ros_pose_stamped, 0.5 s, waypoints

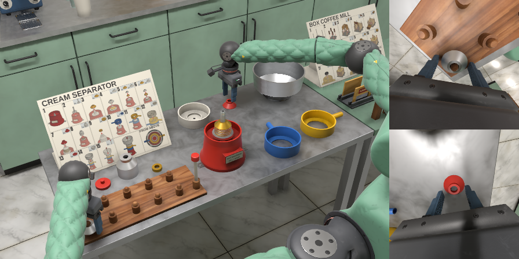R 992 -108 51, 0 0 -100, 100 5 0, 50. L 614 639 34, 0 0 -100, -78 -63 0, 70. Base. Camera -320 736 1046, 71 -36 -60, -48 -88 -3
right_pose: {position: {x: 0.9917, y: -0.1078, z: 0.0509}, orientation: {x: 0.690, y: 0.724, z: 0.001, w: 0.001}}
right_gripper: {position: 0.0504}
left_pose: {position: {x: 0.6140, y: 0.6390, z: 0.0337}, orientation: {x: -0.902, y: 0.432, z: 0.001, w: 0.002}}
left_gripper: {position: 0.0701}
base: {forward: 0.0000, left: 0.0000, turn_left: 0.000}

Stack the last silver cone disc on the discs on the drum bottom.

right_pose: {position: {x: 0.9921, y: -0.1075, z: 0.0512}, orientation: {x: 0.690, y: 0.724, z: -0.003, w: 0.000}}
left_pose: {position: {x: 0.6138, y: 0.6391, z: 0.0343}, orientation: {x: -0.903, y: 0.429, z: -0.001, w: 0.000}}
left_gripper: {position: 0.0483}
base: {forward: 0.0000, left: 0.0003, turn_left: 0.000}
